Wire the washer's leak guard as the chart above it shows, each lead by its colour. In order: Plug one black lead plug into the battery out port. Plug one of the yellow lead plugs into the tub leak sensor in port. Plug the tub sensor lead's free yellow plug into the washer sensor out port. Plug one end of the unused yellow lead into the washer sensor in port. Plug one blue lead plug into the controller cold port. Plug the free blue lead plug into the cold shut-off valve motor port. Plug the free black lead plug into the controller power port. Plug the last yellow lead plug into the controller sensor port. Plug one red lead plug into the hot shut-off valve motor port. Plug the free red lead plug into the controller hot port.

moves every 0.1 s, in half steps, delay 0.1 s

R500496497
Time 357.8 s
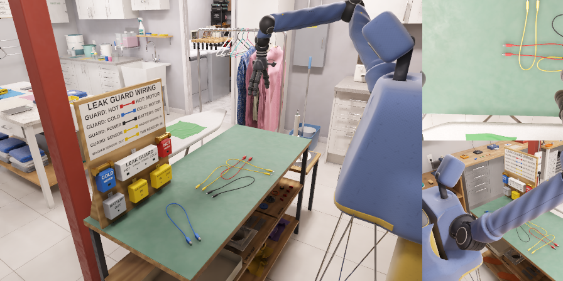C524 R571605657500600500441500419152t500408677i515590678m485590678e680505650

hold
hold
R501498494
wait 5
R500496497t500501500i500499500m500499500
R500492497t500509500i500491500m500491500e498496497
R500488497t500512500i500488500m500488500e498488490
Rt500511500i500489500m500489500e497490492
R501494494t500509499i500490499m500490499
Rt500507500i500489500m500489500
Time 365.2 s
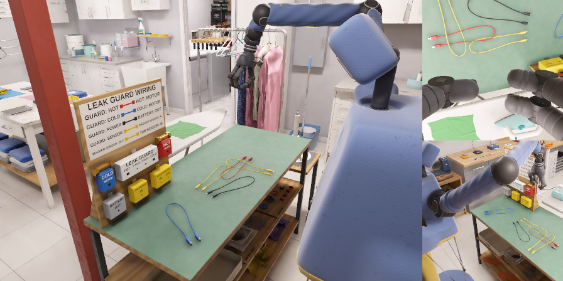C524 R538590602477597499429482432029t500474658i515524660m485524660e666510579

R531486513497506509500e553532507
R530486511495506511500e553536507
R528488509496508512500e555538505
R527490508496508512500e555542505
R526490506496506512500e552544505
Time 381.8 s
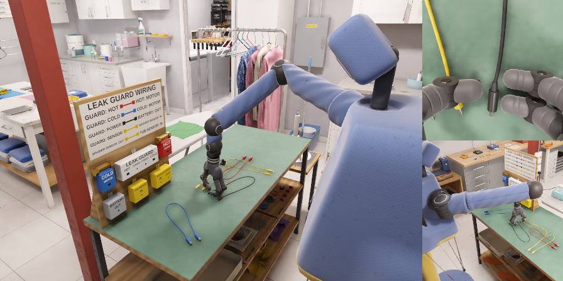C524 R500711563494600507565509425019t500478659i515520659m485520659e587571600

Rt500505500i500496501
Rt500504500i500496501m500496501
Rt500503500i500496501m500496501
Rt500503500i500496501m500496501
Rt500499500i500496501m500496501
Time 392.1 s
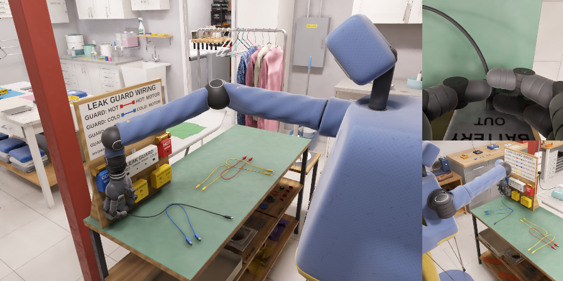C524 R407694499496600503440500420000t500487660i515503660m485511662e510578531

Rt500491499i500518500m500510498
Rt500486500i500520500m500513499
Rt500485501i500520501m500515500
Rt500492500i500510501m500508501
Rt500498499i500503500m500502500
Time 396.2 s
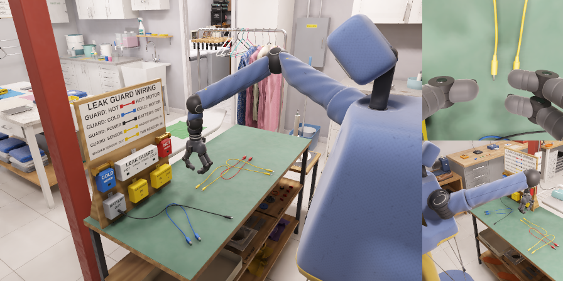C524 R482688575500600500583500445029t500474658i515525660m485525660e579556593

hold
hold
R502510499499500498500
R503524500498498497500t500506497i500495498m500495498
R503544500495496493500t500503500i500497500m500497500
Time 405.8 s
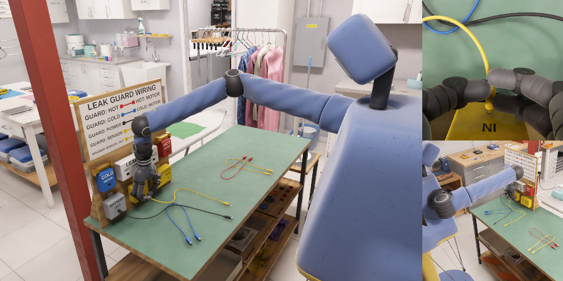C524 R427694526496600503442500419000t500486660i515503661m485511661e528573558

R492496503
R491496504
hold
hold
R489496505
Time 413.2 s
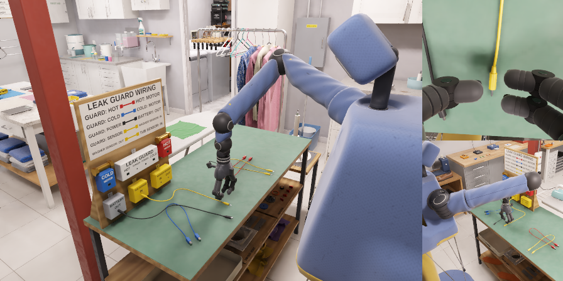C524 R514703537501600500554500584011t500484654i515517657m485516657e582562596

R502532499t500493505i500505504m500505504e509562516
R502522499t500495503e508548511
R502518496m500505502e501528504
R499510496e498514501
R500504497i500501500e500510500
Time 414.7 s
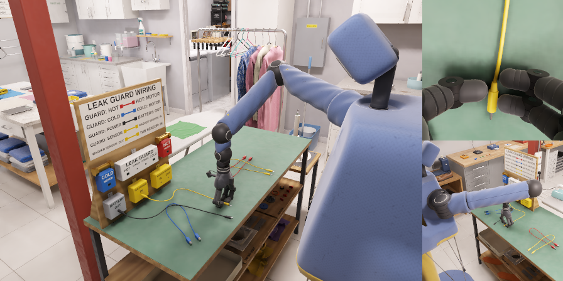C524 R514712537500600500553500585008t500484658i515515660m485514660e583572599

Rt500503500i500496500m500496500
Rt500498500i500496500m500501500
Ri500495500
hold
Ri500496501m500501501
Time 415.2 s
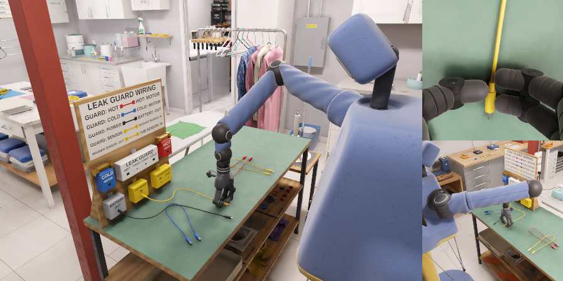C524 R514712537500600500553500585006t500483658i515509659m485513659e583572599

Ri500496501
Ri500496501
Ri500496501
Rt500505498i500497498m500497499
Rt500515492i500490493m500489494
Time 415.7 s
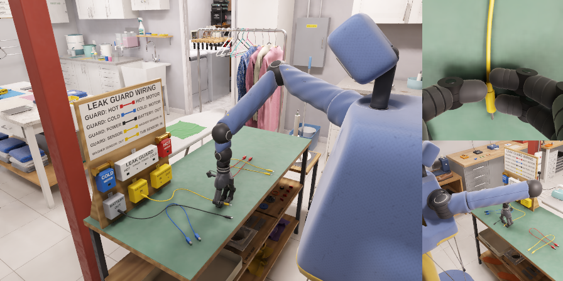C524 R514712537500600500553500585004t500483658i515505660m485513659e583572599

Rt500524485i500483488m500481489
Rt500524484i500481487m500479488
Rt500523484
R500498497
R500494497t500521486i500482489m500481490
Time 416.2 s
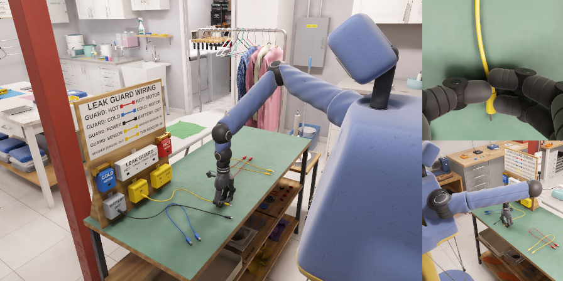C524 R514712537500600500553500585000t500488657i515504659m485512658e583572599

R500490497t500519487i500484490m500483491
R502482496t500518489i500485491m500484492
R502464496t500516490i500486492m500485493
R500450497t500514491i500488493m500487494
R499450498t500512493i500490494m500489495
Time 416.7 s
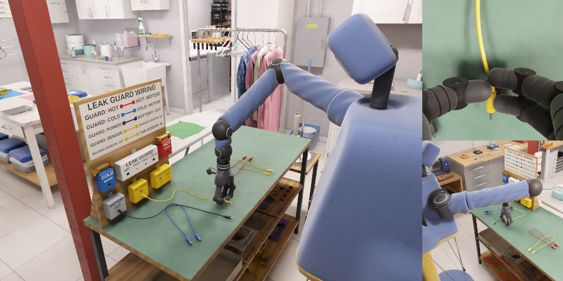C524 R514705537500600500553500585000t500487658i515504660m485511660e585568599

R502460499t500510494i500491495m500490496
R499476498t500508495i500493496m500492496
hold
hold
hold
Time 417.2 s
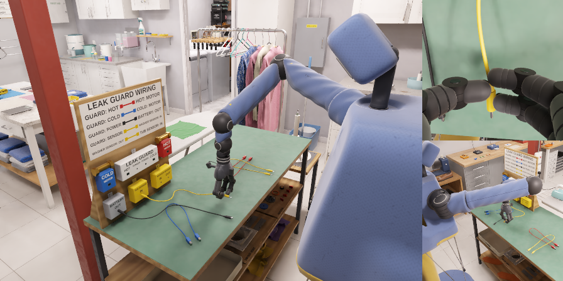C524 R514700537500600500553500585000t500487659i515504660m485512661e586565599

R499492498502508499500
R493488500502518499500t500510494i500492495m500491495
R485480503499532498500e498496497
R477472506499546498500e502490499
R471464508500560500500t500511494i500491495m500490495e502492499
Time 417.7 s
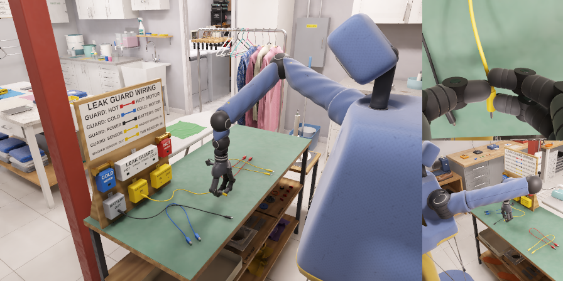C524 R511696538501600500572499570000t500487659i515504660m485512661e585563598

R468462510500570500500t500512493i500491494e498494497
R466464511500572500500i500490494m500489494
R466470511500570500500t500513492
R465478510499572498500m500488494
R465486510499572498500i500489493e489510498
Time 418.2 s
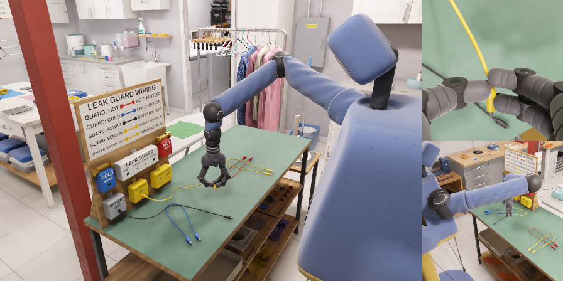C524 R502688541501600499599499516000t500487659i515504660m485511661e585562597

R468492510500572500500t500514491m500488493e489514498
R468496510500572500500i500488493m500487493e490516500
R467498508500572500500t500515491
R465498510501572502500t500515490i500488492
R468498510501572502500t500516490i500487492m500486492
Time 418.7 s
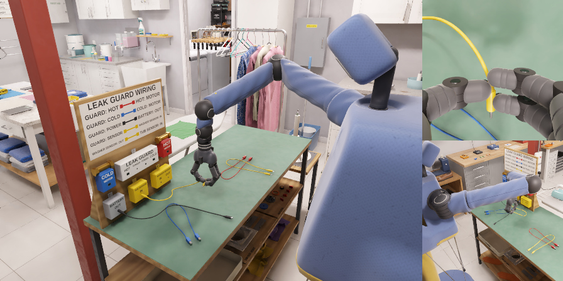C524 R492687545500600498582499443000t500487659i515504661m485511661e581566596

R468498510500572503500t500516489i500487491e488514496
R467498508500572503500t500517489m500485492e482486488
R467496508500572500500i500486491e479486488
R467494508500570500500t500518488m500485491e484506494
R468498510501572502500i500485490m500484491e487522499
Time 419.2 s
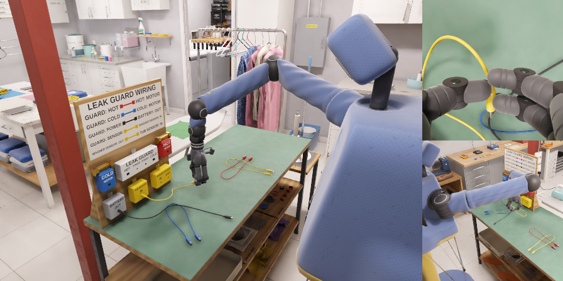C524 R482687548498600498527499404000t500487659i515504660m485511661e576566594

R468498513501572502500e487524499
R468496510500572503500t500519487m500483490e480514492
R467496508501572502500i500484490e475488486
R467496508501568502500t500520486i500484489e471490483
R464500511501558502500e475508488
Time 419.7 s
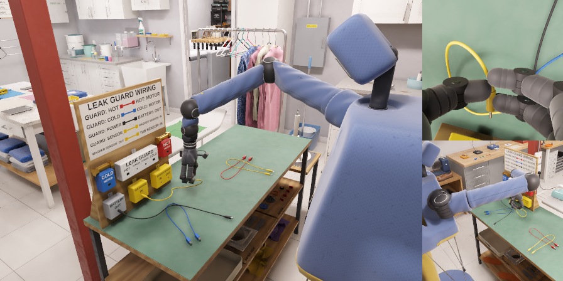C524 R473687552496600501460499408000t500487659i515504661m485511661e570566591

R463506516501548502500t500521485i500483488m500482489e473522489
R460512520501532502500e472520488
R458518524501516502500m500481489
R462520522501506502500t500522484
R467518518t500521485m500482489
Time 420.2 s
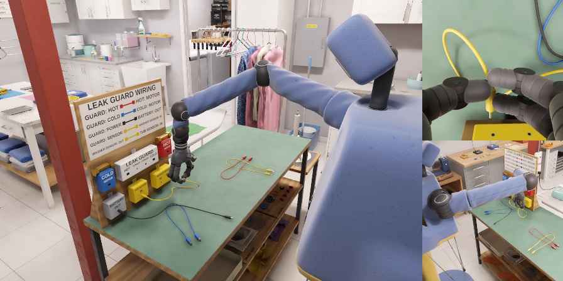C524 R462692558496600502437499422000t500487659i515504660m485511661e563571588

R476510514
R486506508t500520486i500484489m500483490
hold
hold
hold
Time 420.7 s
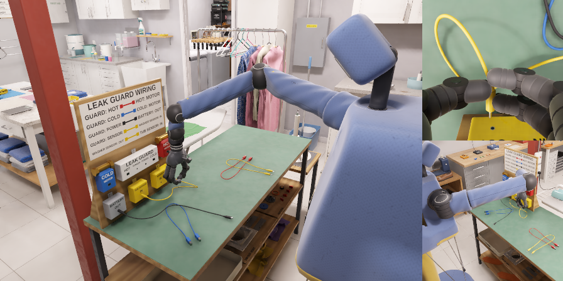C524 R458694561496600502437499422000t500487659i515503660m485511661e561573587

R496496501500496500500
R491496504500492497500
R489498505500492497500
R489498505502494499500
R489496505
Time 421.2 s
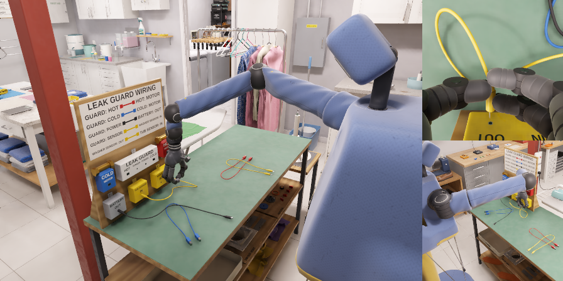C524 R456694562497600502442500419000t500487659i515503660m485511661e558572585

R489496505
R491496504
R493498500
R496496501t500521485i500483489m500482489
Rt500524483i500481487m500480487
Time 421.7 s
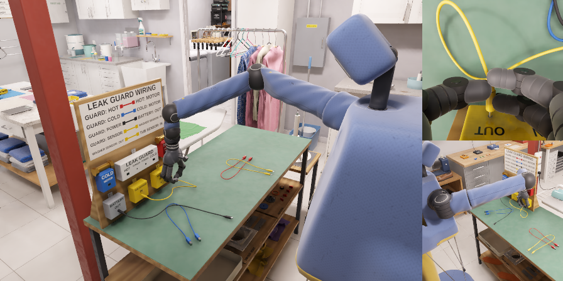C524 R454694564497600502442500419000t500487659i515503660m485511661e557573584

Rt500526480i500479485m500478485
Rt500527479i500478484m500477484
R497496500m500476484
R496494501
R492494503
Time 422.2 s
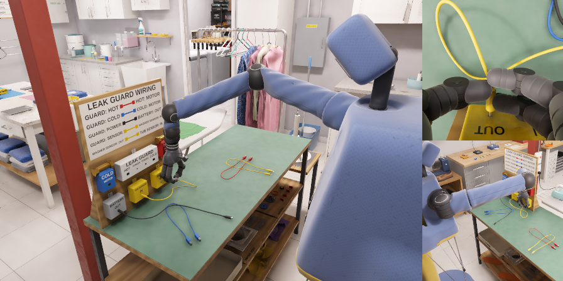C524 R454694564497600502442500419000t500488659i515503660m485511661e556573584

R489494505
R489494505
hold
hold
R489494505
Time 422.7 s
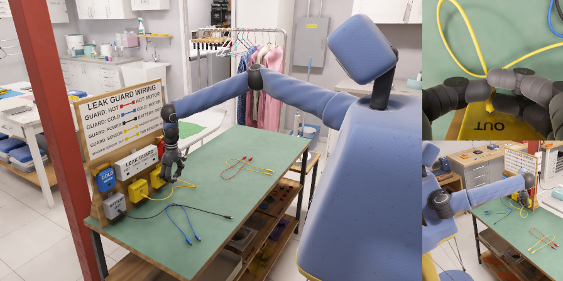C524 R453694564497600502442500419000t500488660i515503660m485511661e555573584

R484492509
R481492511
R482494510
R484492509
hold
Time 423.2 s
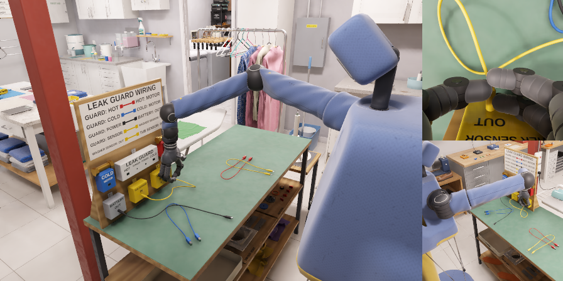C524 R451694565497600502442500419000t500488660i515503660m485511661e554574583

hold
R489494505e494494495
R494494502
R497496500
R503496498
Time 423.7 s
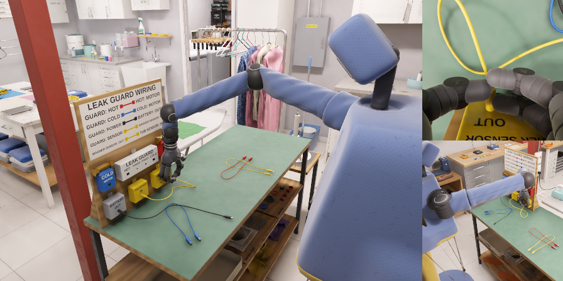C524 R452694565497600503442500419000t500488660i515503660m485511661e555572583

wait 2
Ri500479485
Rt500518486i500488490m500485489
Rt500501495i500507497m500501496
Rt500488499i500518500m500513499
Rt500485499i500522500m500515499
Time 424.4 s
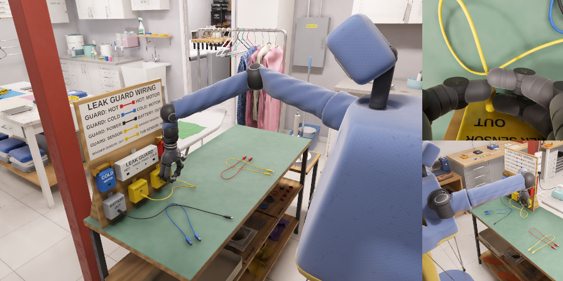C524 R452694565497600502442500419000t500487658i515507659m485512660e555572583

Rt500484501i500519501m500514501
Rt500493501i500509501m500506501
Rt500499500i500502500
Rt500502500m500499500
hold
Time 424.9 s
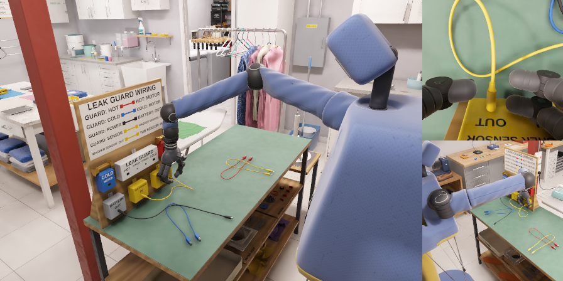C524 R452694565497600502442500419031t500473658i515526660m485525660e555572583

Ri500499500
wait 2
R502492496
R504486495
R509478491
R517470486
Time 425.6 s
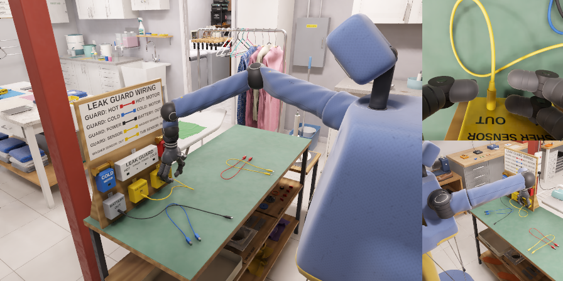C524 R453691565497600502442500419029t500474658i515525660m485525660e556571584

R532466475
R548466467
R563472461499496498500e538482520
R573476458499488498500e546484524
R581480473499474498500e557484529
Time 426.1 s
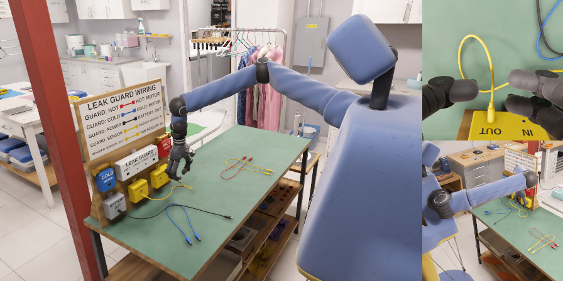C524 R467684556496600503445500416029t500474658i515525660m485525660e567565589

R585486492499456498500e565484530
R586492515499436498500e573486532
R586496535500422497500e578486531
R583498542500418497500e578486528
R584498544499416496500e583488528
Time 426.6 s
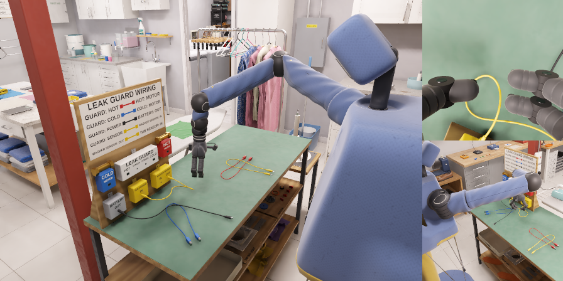C524 R490682562496600501504501400029t500474658i515525660m485525660e588560598

R583496542500414497500e579488523
R580496542500414497500e580486520
R583498542500416497500e577490517
R584498544500416497500e582492516
R580496542502416499500e577494512
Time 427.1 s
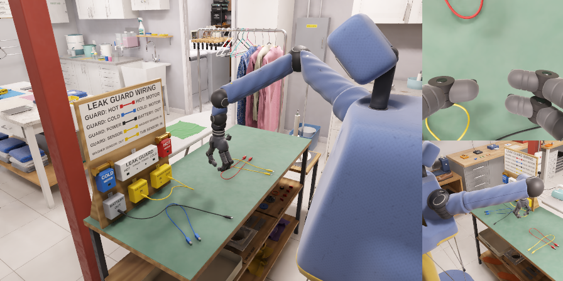C524 R513682574498600498575500434029t500474658i515525660m485525660e611556603

R579496540502418499500e575496509
R577496541502418499500e575496506
R576498539502420499500e574500505
R579496540502420499500e576502503
R580496542502420499500e580506503
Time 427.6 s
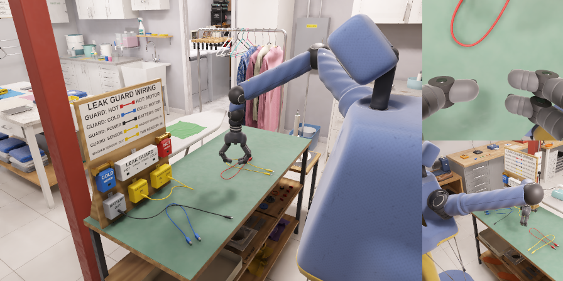C524 R535682586500600498600501506029t500474658i515525660m485525660e634554605

R583500542503424500500e587520503
R583504542503434500500e594548505
R580504542502444499500
R580508542502454499500
R579508540502462499500
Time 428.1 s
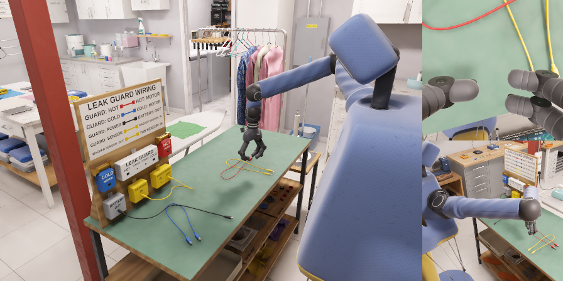C524 R558684599499600499579501561029t500474658i515525660m485525660e660563605

R578510538502466499500
R575510538502468499500
R568508535502472499500e566530486
R557506529502476499500
R537504518502484499500
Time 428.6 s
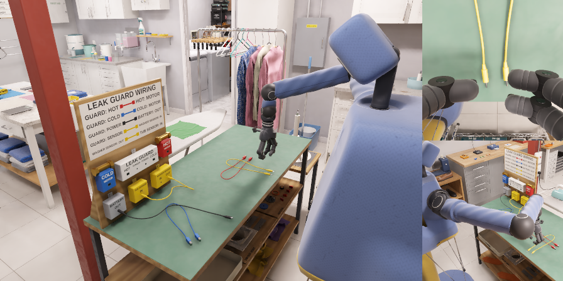C524 R577687609499600499558501582029t500474658i515525660m485525660e681572601

R521502510502490499500
R509498503
hold
hold
R500508497498498501500t500501500i500499500m500499500
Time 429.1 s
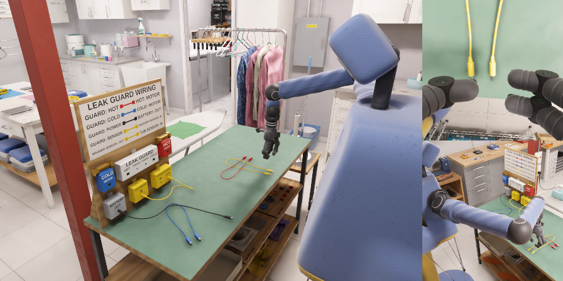C524 R580688611500600500554500584029t500474658i515525660m485525660e683574601

R499522498495496503500t500502499i500498499m500498499
R497544500492492506500t500510496i500492497m500492497
R494560499489488508500t500501500i500499500m500499500
R496564501487488506500t500509496i500492497m500492497
R496560501490490507500t500498503i500500502m500500502
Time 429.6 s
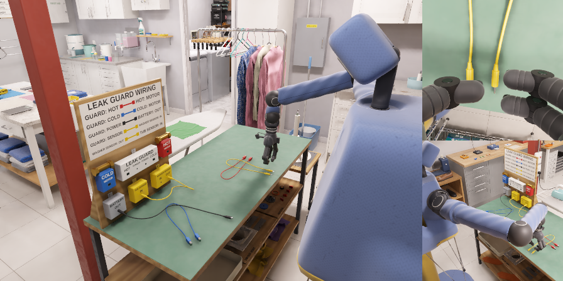C524 R579701611496599491547510588019t500479657i515520659m485520659e682578602

R496544498492494506500t500503499i500496499m500496499
R500530497t500496503i500502502m500502502e504528502
R500520497500498503500i500502501m500502501e506530501
R502518496e503522500
R500510497e503514500
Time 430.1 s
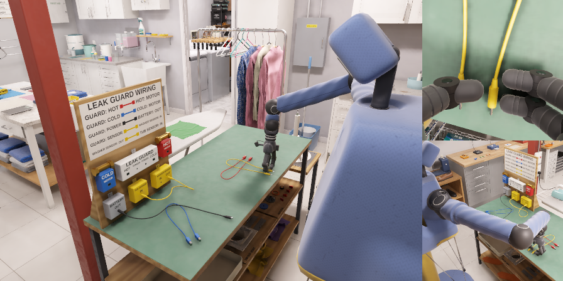C524 R579711611494599486543515589019t500478658i515520660m485520660e682584602

R500504497e500512500
Ri500501501m500501501e500512500
hold
R502502496i500502502m500502502
hold
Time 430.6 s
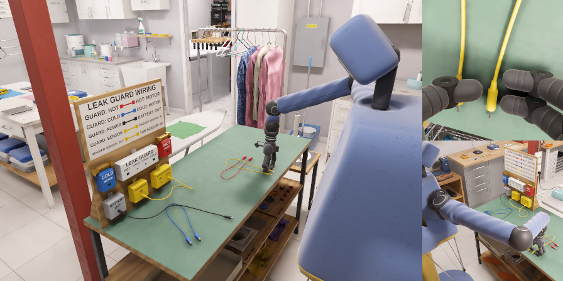C524 R579711611494599487543514589020t500478659i515519659m485520659e682586602

Rt500505500i500498502m500498502
Rt500506500i500496501m500497501
Rm500496501
Rt500504500i500496501m500496501
Rt500503500i500496501m500496501
Rt500503500i500496501m500496501
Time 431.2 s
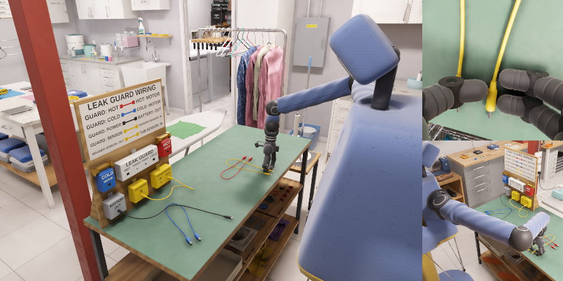C524 R579711611494599487543514589009t500484659i515515659m485515659e682586602

Rt500504500i500496501m500496501
Rt500499500i500496501m500501501
Ri500496501
Ri500495500
Ri500495500
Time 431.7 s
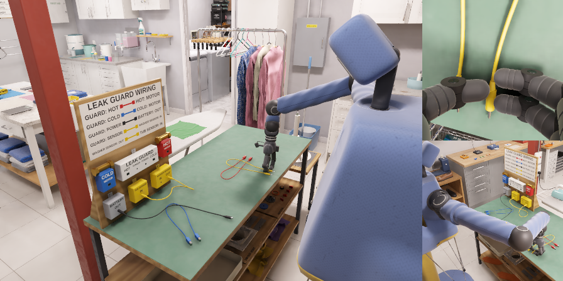C524 R579711611494599487543515589004t500484659i515509660m485513659e682586602

Ri500495500
Ri500495500
Rt500505498i500498499m500498500
hold
R500498497
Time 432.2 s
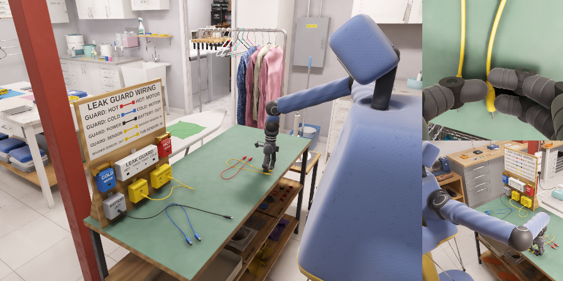C524 R579711611494599487543515589002t500484659i515505660m485513659e682586602

R500496497
R502490499t500504498e502510499
R502484499e506512498
R503466500i500498498m500497499
R504450502t500504498i500497498
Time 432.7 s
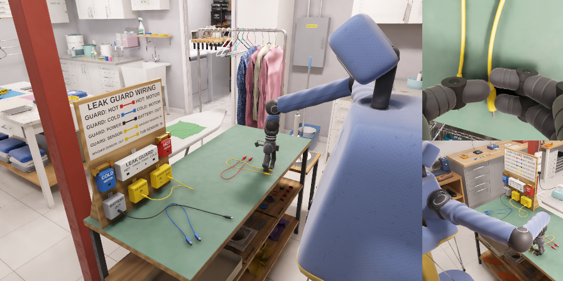C524 R579709612494599487543515589001t500486659i515506660m485513660e684587602

R502448503m500496498
R502458503t500505497i500496498
R501476502m500495498
R502490499t500506497
R500496497i500495497m500494497
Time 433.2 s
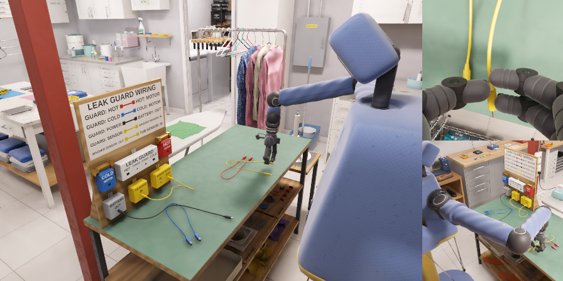C524 R580700613493599487543515589001t500486658i515506660m485513660e687586601

Rt500507496
Ri500494497m500493497
Rt500508496
Rt500508495m500492496
R496494498500502500500t500509495i500493496
R488486501502510499500
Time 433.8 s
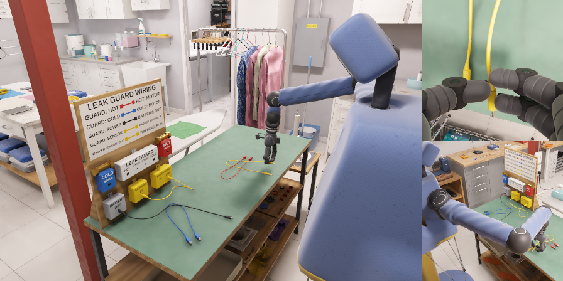C524 R580700613494599487543515589000t500487659i515506660m485513660e686586601

R479476505503520498500t500510495i500492496m500491496
R462462512505532497500t500510494m500491495
R447448518507546495500t500511494i500492495m500490495
R433436523507556495500t500511493i500491495e438466516
R423428527507562493500t500512493m500489495e425454518
